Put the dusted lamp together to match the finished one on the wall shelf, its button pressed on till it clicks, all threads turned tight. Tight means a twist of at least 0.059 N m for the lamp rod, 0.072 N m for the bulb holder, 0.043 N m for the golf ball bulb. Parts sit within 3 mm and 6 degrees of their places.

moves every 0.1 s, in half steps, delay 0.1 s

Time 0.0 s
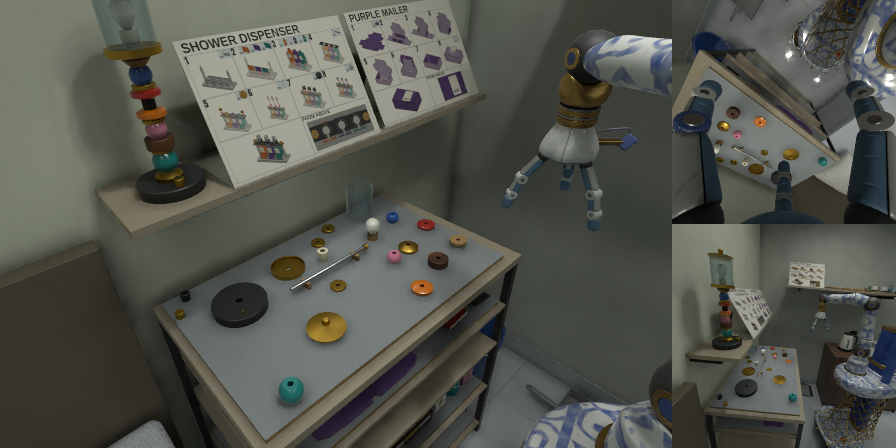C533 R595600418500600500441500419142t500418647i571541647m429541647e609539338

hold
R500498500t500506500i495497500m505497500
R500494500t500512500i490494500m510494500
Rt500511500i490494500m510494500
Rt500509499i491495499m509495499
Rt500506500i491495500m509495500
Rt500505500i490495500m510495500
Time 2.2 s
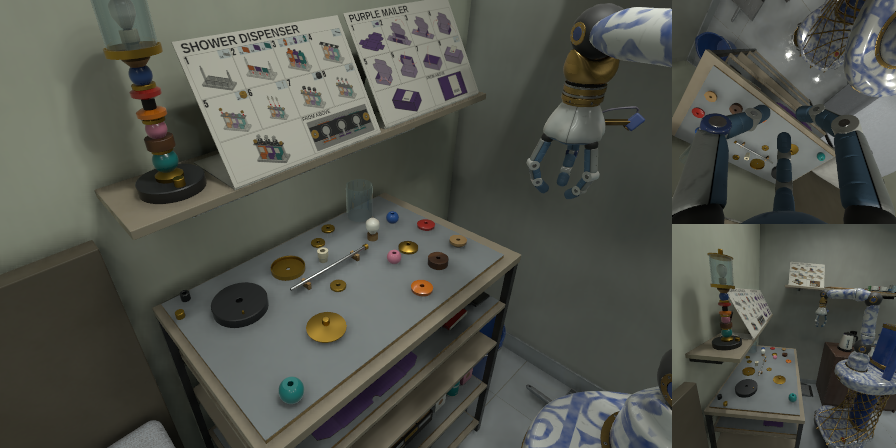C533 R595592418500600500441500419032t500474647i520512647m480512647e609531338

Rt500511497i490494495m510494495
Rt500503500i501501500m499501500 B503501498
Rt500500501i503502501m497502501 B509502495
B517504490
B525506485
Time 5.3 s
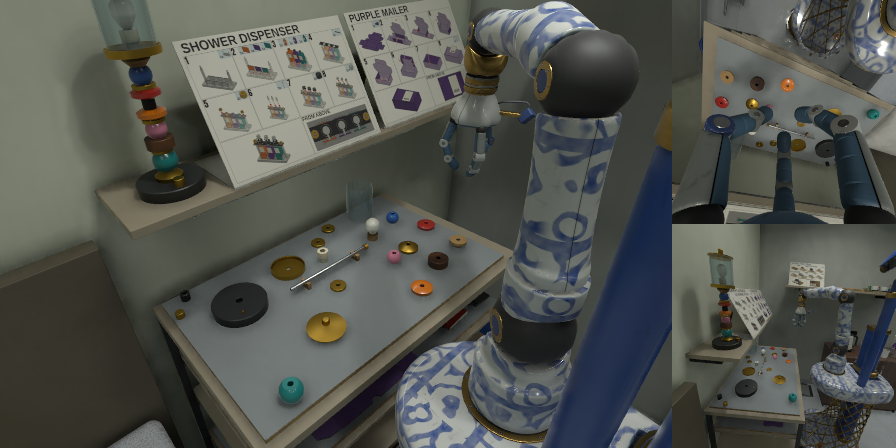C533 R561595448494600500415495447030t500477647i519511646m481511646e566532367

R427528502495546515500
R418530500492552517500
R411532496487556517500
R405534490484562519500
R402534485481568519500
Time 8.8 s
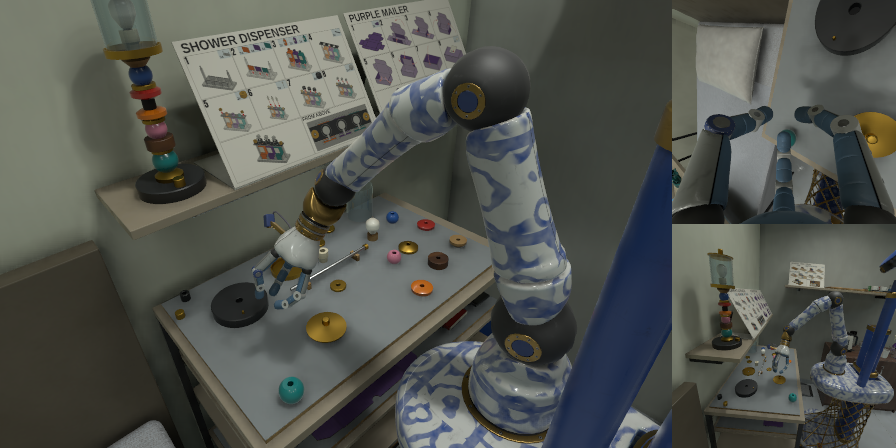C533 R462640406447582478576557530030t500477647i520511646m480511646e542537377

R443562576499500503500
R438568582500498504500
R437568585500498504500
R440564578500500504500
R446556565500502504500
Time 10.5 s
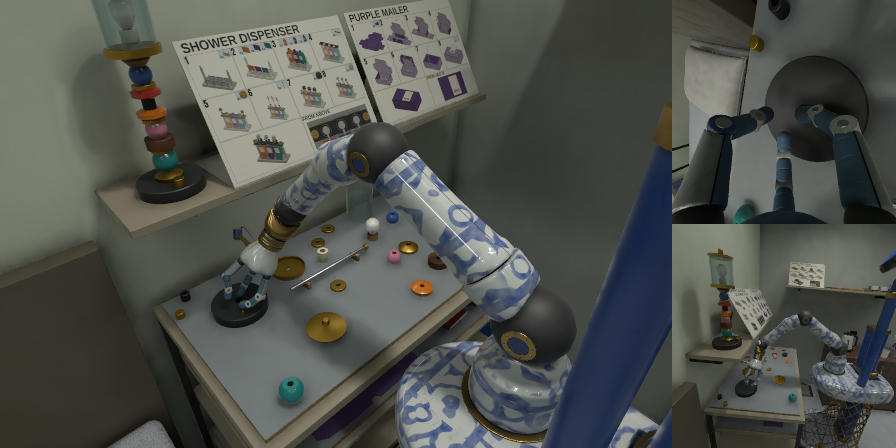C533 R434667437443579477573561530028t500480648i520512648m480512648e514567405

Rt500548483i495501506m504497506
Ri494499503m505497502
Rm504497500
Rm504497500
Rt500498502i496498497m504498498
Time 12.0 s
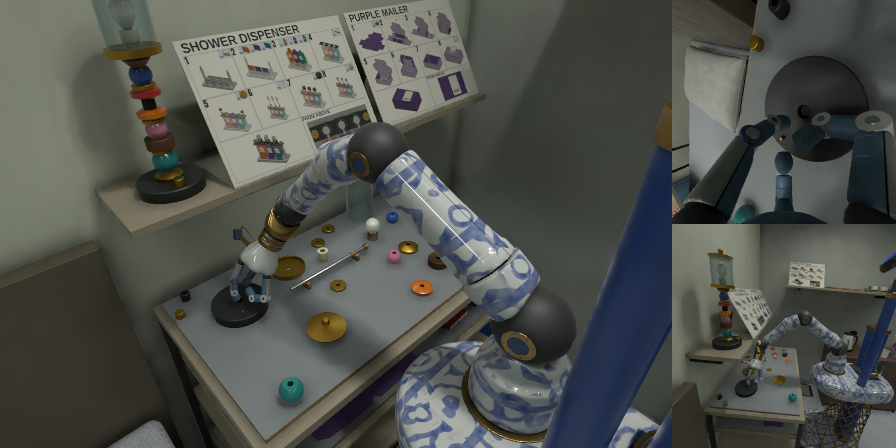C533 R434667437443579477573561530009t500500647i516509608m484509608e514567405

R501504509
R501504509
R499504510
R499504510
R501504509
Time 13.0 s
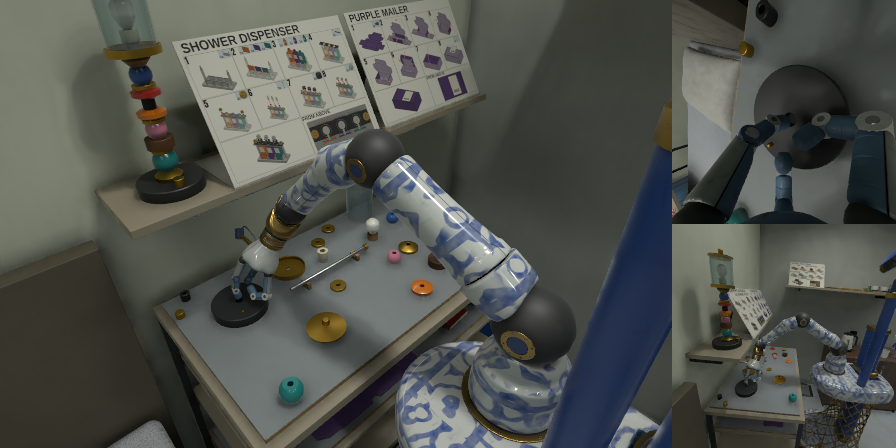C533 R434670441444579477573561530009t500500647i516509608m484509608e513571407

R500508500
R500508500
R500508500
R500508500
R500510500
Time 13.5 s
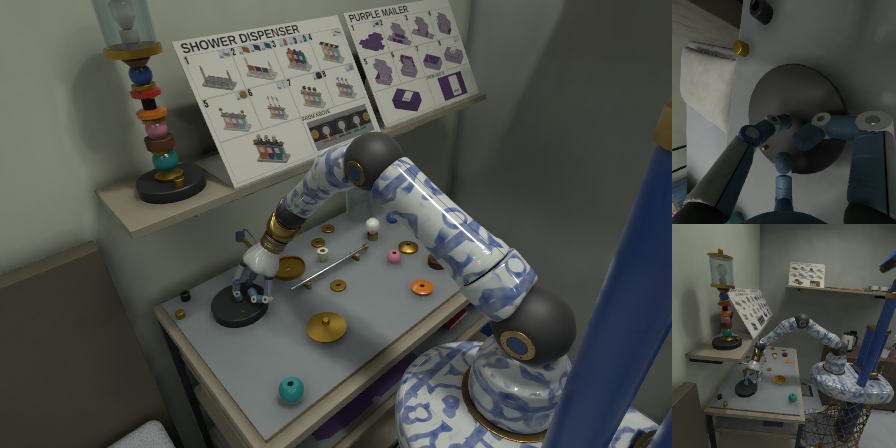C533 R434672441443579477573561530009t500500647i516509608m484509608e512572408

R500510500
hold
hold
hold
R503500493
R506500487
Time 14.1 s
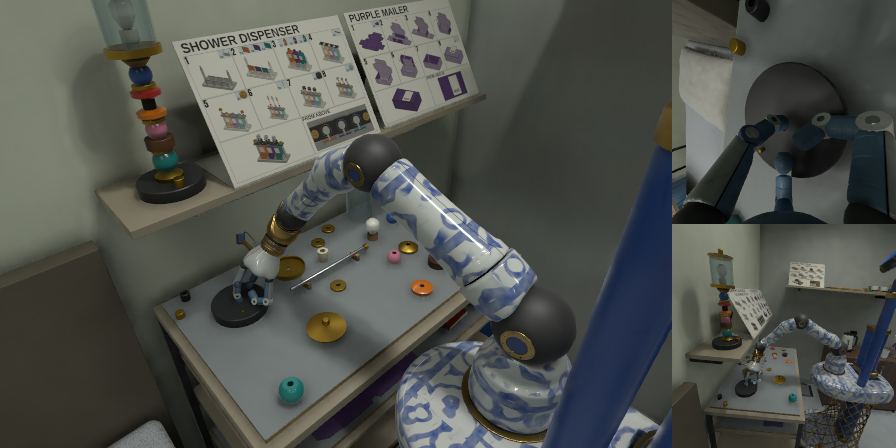C533 R434674441443579477573561530009t500500647i516509608m484509608e512573409

R509500476
R513500464
R516500446
R522500435t500502499
R523500430
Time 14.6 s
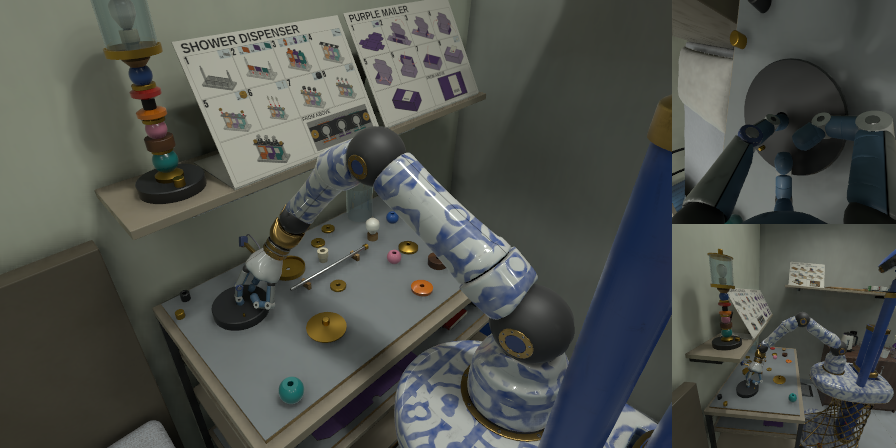C533 R436674437443579478573561530009t500499647i516509608m484509608e514569407

R523500430
R524500427
R524500427
R524500427
R524500427
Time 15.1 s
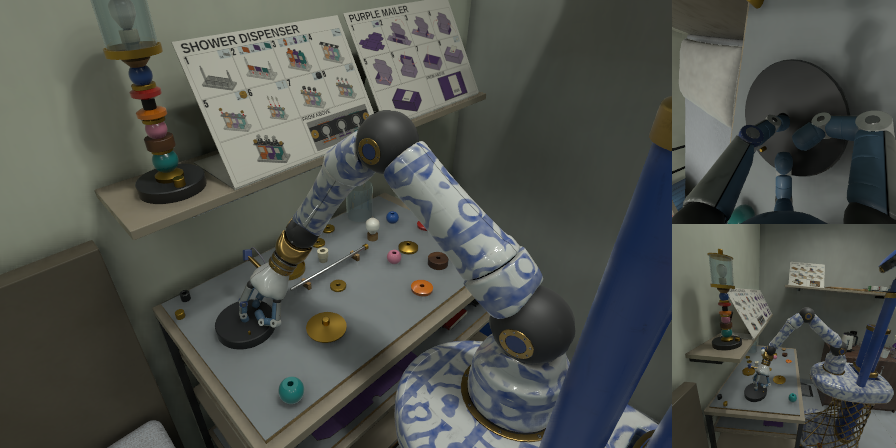C533 R442674423443579479573561530010t500501646i516509608m484509608e518561403

R524500427
R525500429t500499500
R523500430
R522500433
R519500439
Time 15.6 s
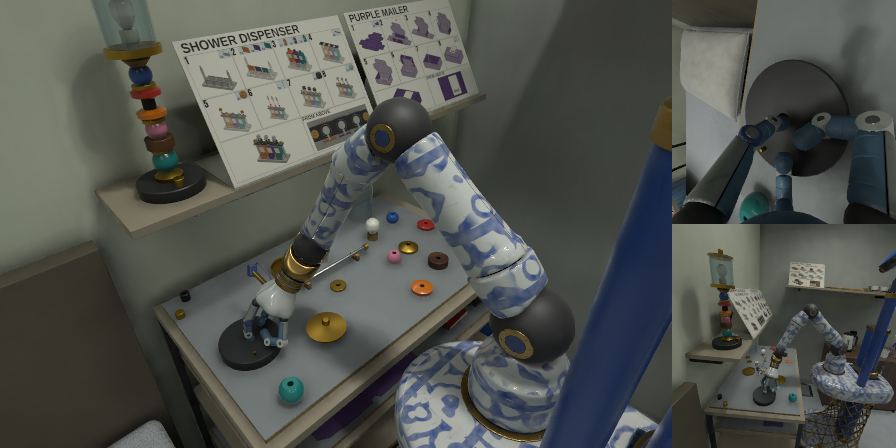C533 R447674409443579478573561530010t500501646i516509608m484509608e522556399

R516500446t500499501
R514500457
R510500463t500498501
R507500473
hold
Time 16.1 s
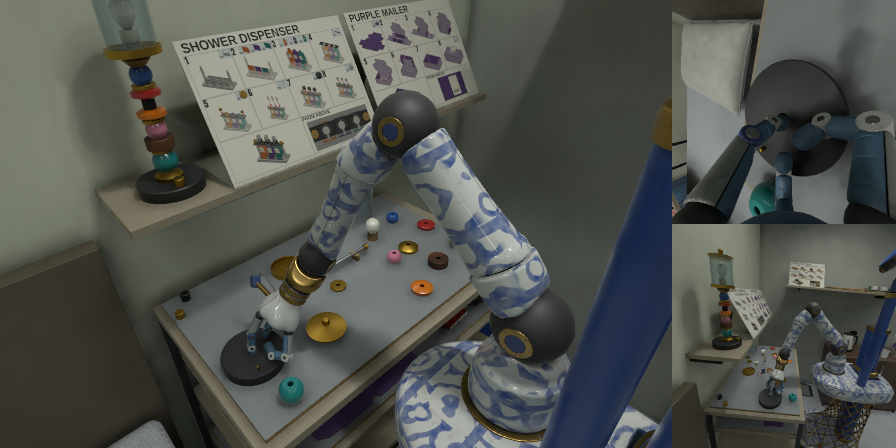C533 R450674401443579478573561530009t500501646i516509608m484509608e523553398

hold
R503500489
R501498497
R502488499t500498501
R501474495
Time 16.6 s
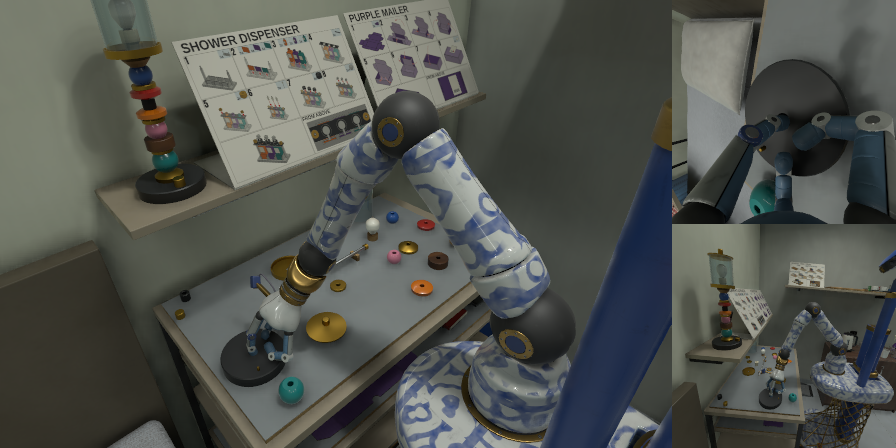C533 R450674401443579477573561530009t500500646i516509608m484509608e523554398

R506466487
R508470483
R504482488t500501500
hold
R500500500
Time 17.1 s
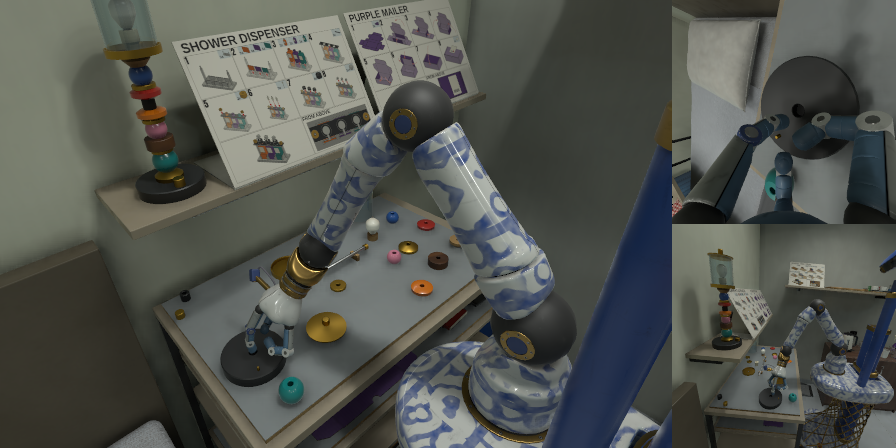C533 R451667398443579477573561530010t500499647i516509608m484509608e526549393

hold
hold
hold
R503490498
R508478493
R512464486
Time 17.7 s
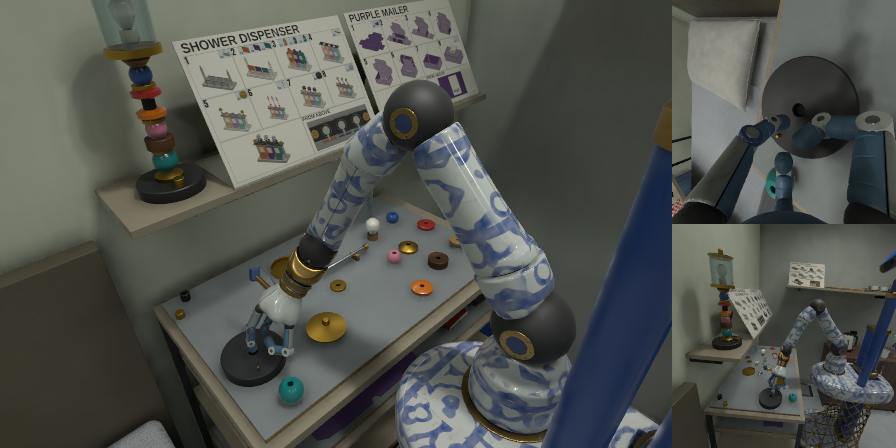C533 R451666398444579477573561530009t500500647i516509608m484509608e527548393

R513456483
R512462486
R508474490
R504488495
R502496499
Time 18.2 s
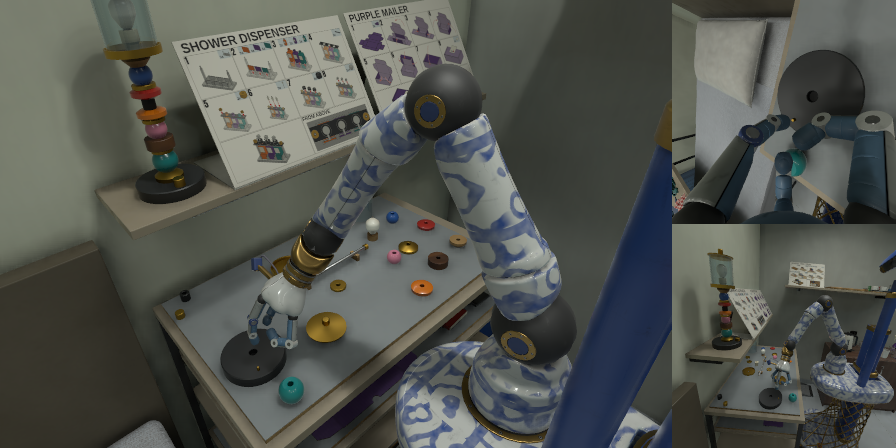C533 R454657394443579477573561530009t500500647i516509608m484509608e533542386

hold
hold
Rm500501501
Rt500488504i503502511m497502511
Rt500465508i518510531m482510531
Rt500443505i540523537m460523537
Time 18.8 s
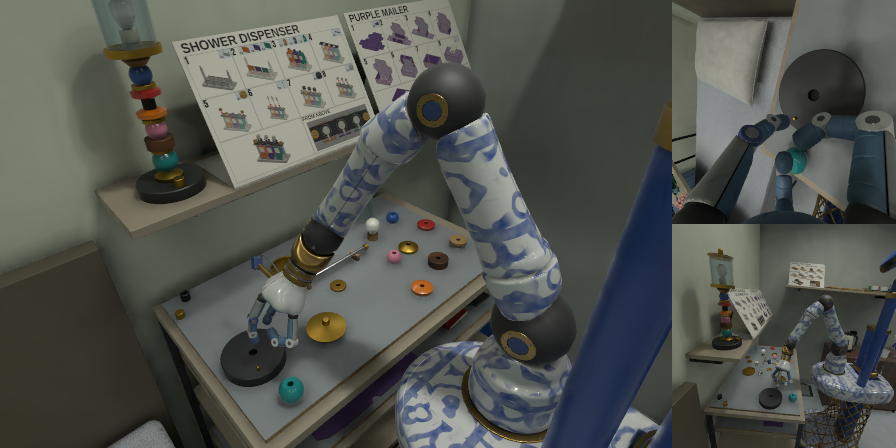C533 R454656394444579477573561530012t500497648i517510611m483510611e534542385

Rt500438497i548528524m452528524
Ri533519508m466519508
Rt500479495m485509500
Rt500489496i507504499m493504499
Ri505503499
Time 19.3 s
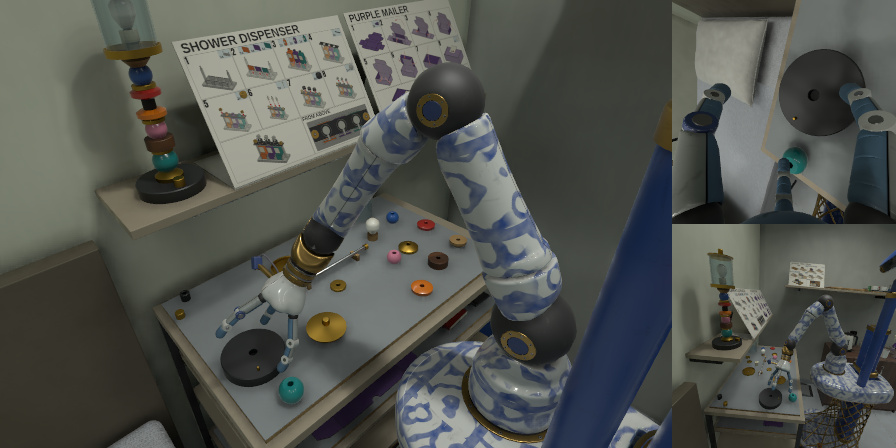C533 R454656394444579477573561530137t500424650i566538648m433538647e534542385

R498500501t500499498i498499499m502499499
R493500504503496498500t500507499i491495500m508495500
R485500509506492494500t500512500i490494500m510494500
R471500518513486490500t500511500i490495500m510495500
R461500524518480487500t500508500i491495500m509495500
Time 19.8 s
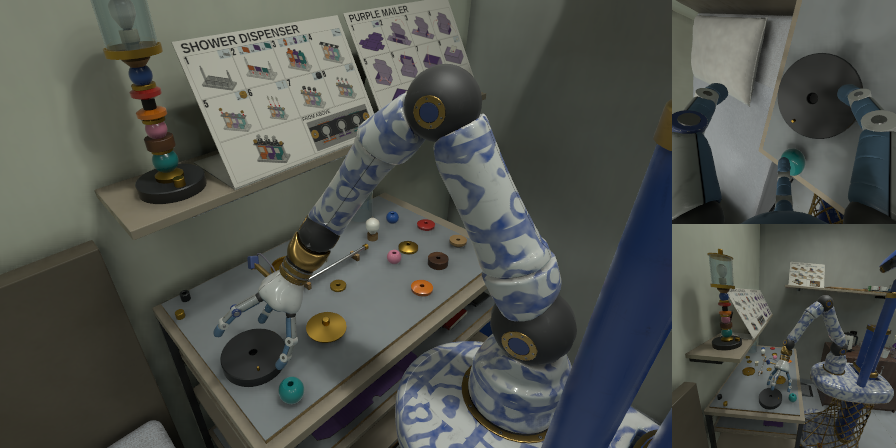C533 R453656395446581477573559534128t500427647i562536647m438536647e532543385

R450500530525474483500t500505500i491495500m509495500
R445500536529472482500t500505500i491494500m509494500
R440502536530472484500t500506500i491494500m510494500
R440502536532470487500t500508500i490494500m510494500
R441502534535470488500t500508500i490494500m510495500
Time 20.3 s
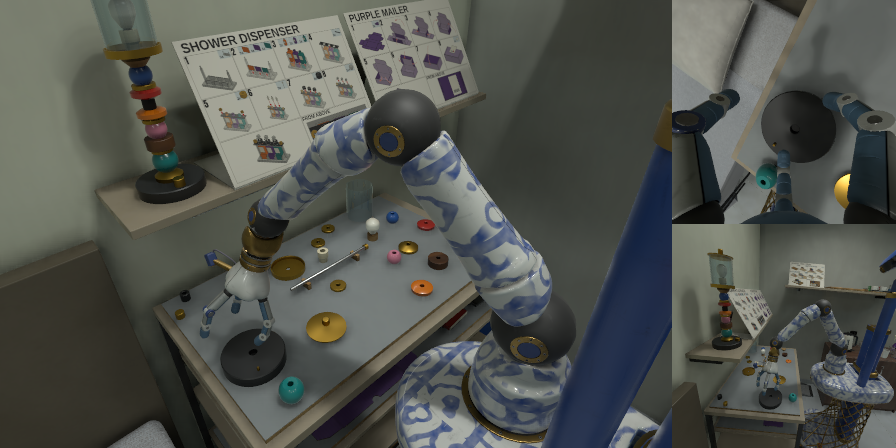C533 R440657404464592485569537562099t500438647i548527647m452528647e518549381

R443504533534470491500t500509500i490494500m510494500
R443506533535470495500t500508500i490494500m510494500
R444510534537470499500t500508500i489494500m511494500
R443516533538470501500t500509500i489494500m511494500
R443520533535472504500t500512500i489494500m511494500
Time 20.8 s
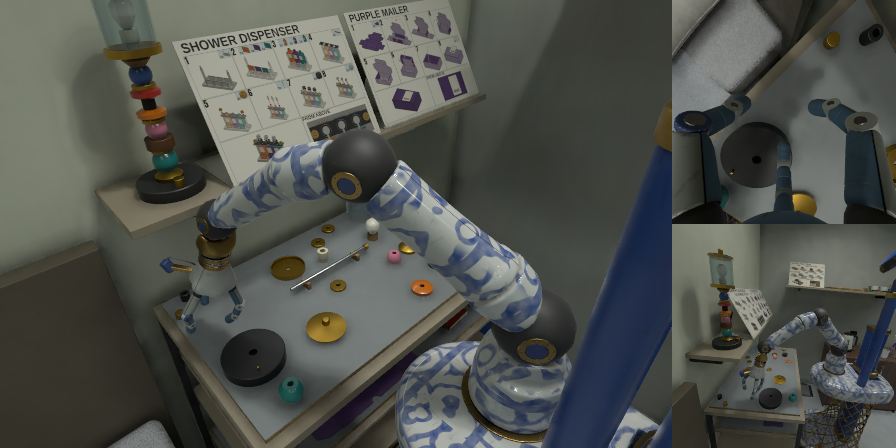C533 R424659415473596507548507587067t500451647i533519647m467519647e504560376

R442526535535470507500t500512500i495497500m506496500
R438528537533468508500t500513499i495497499m505497499
R439526539529470508500t500513499i496498499m504498499
R444524539524474509500t500504499i494497498m506497498
R458520530514484508500t500510496i483490493m517490493
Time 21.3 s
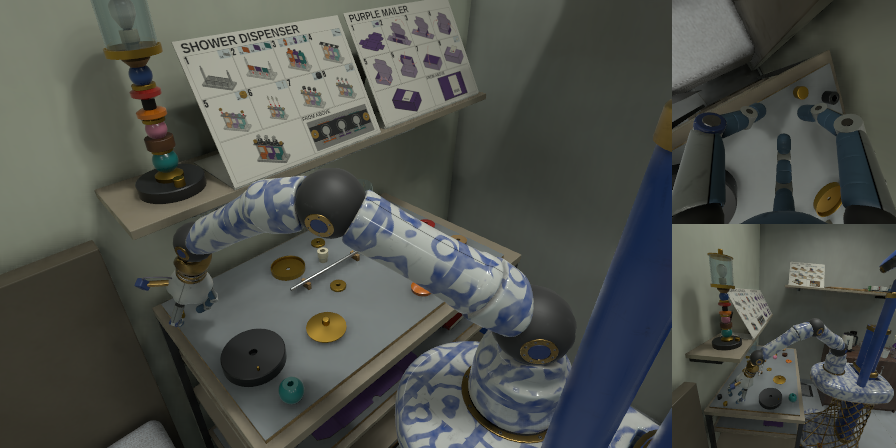C533 R407665425464590527522480596038t500470647i522513646m478513646e495573376

R472516519505494504500t500504500i500500501m500500501
R487510510t500507499i495497498m505497498
Rt500514495i487492492m513492492
Rt500499501i505503502m495503502
hold
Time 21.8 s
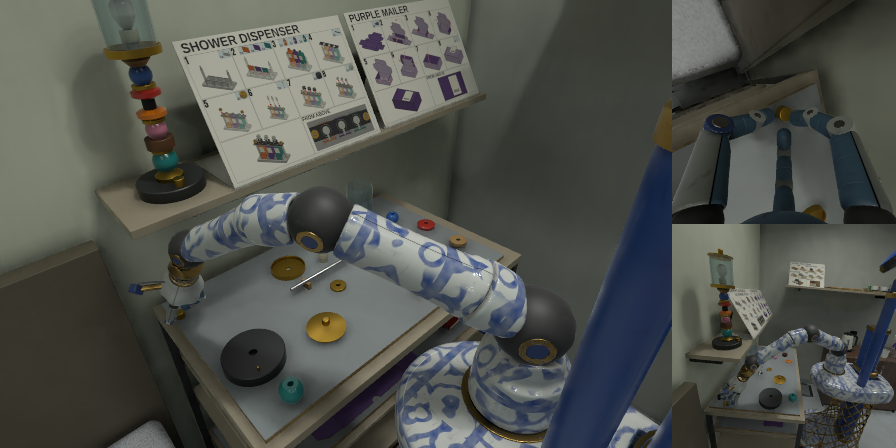C533 R400669430460587530516475595012t500482644i510506642m490506642e492580379

R499500503
R496504509m494503502
R492510514
R488514519
R489518521
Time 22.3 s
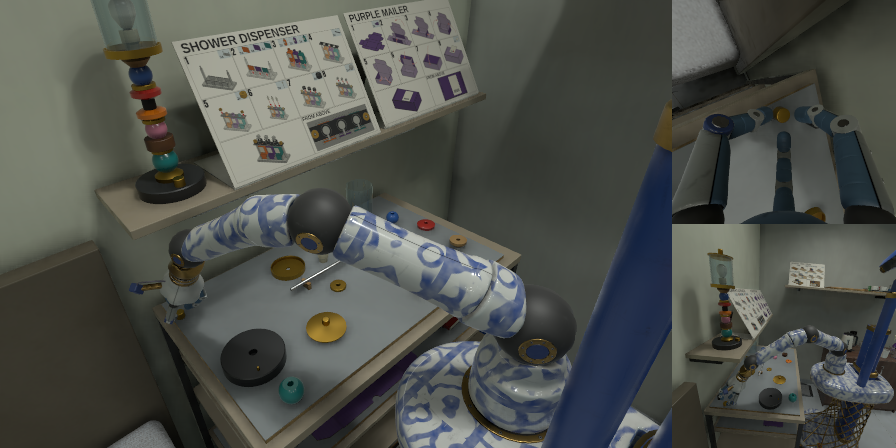C533 R399670432460587530516475595030t500477646i520511647m480511647e491582380

R493518516
R497516507
R499510503
hold
hold
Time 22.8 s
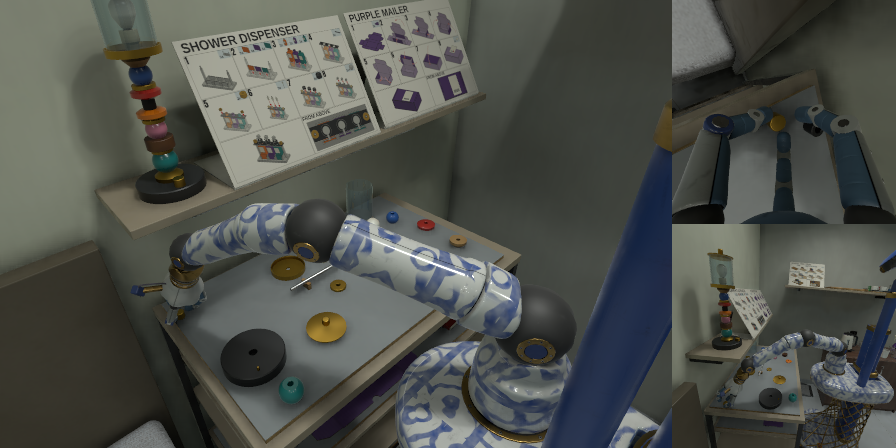C533 R398674435460587530516475595030t500477646i520511647m480511647e489587383

Rt500502500i498499500m503499500
Rt500508500i496498500m504498500
Rt500507500m505498500
Ri496497500m504497500
Rt500499500i496497500m500499500
Rt500501500i499499500m502498499
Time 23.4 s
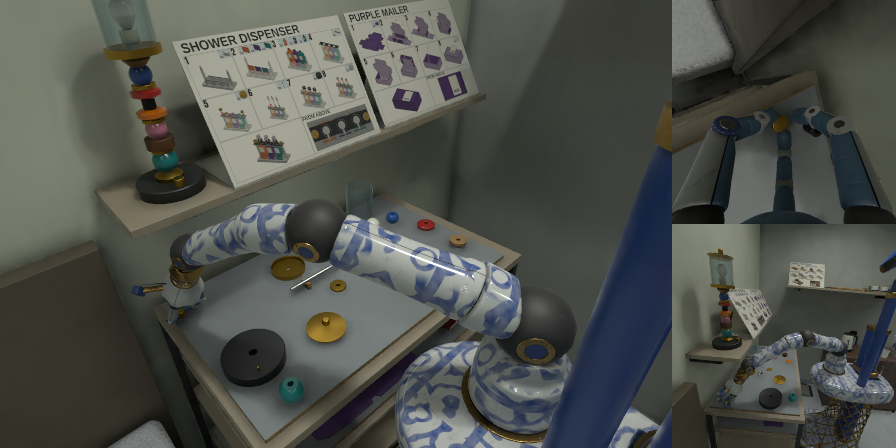C533 R398674435460587530516475595021t500483647i516509647m483510647e490587383

Rt500505498i496498498m506496497
Rt500509496i492496495m510494495
Rm510493495
Rt500508497
Rm507491496
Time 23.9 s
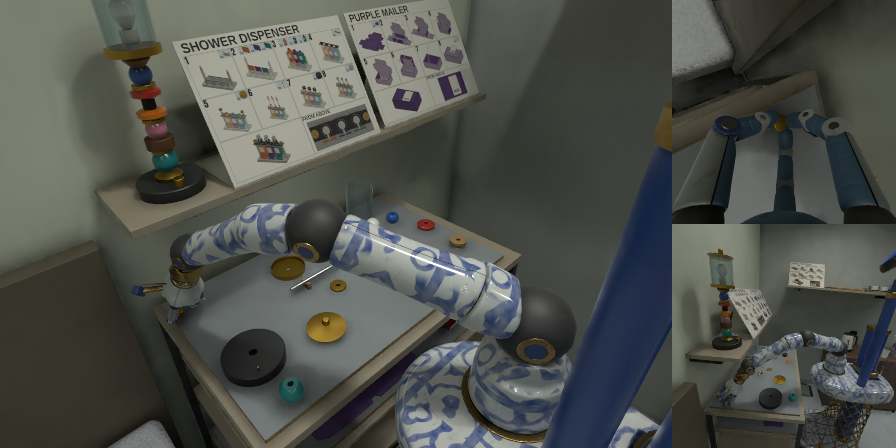C533 R398674435460587530516475595012t500484646i508505643m486511646e490587383

hold
hold
hold
R507488496
R518476487
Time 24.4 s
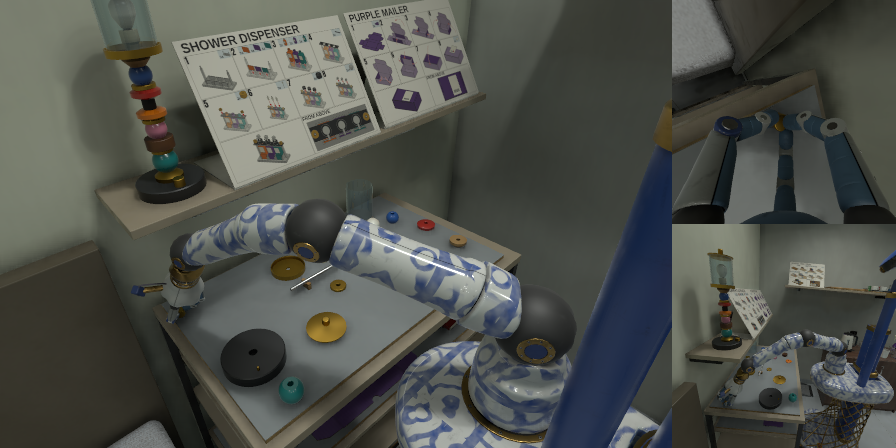C533 R398674435460587530516475595011t500485646i507504642m486511646e490587383

R540474469503504501500m506490495
R561476454503508501500
R578476439502512499500
R590474432502514499500
R596474428503514498500
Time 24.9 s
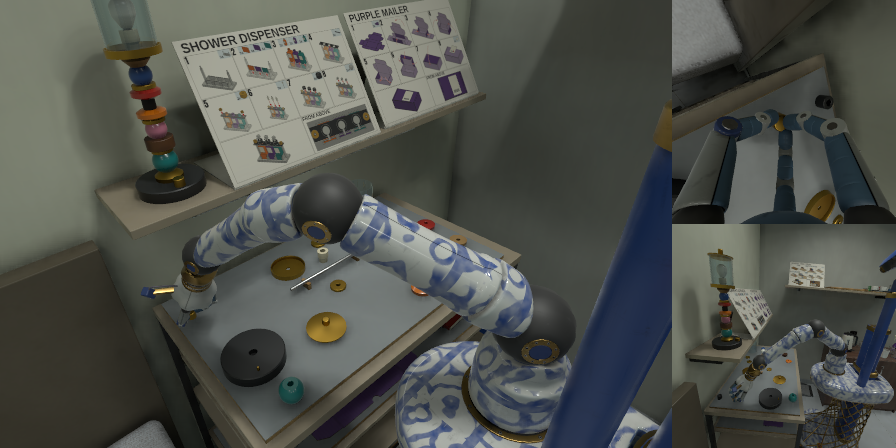C533 R410668425460586533521473594011t500484646i506504642m486510646e495570371

R598476426503514498500
R596480428503514498500
R596482428503514498500
R596486428503514498500m506490496
R595490429503514498500
